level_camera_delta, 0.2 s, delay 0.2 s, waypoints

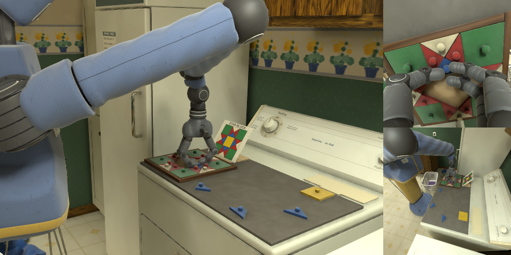R 25 496 1366, 0 100 1, -96 0 -29, 4, tips 0 -16 158, 15 12 161, -15 9 159. Base. Camera 523, 0 25 97, 100 -1 0

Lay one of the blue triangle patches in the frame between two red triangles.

R500501500500501500504t500497500i500503500m500502500 B500500500
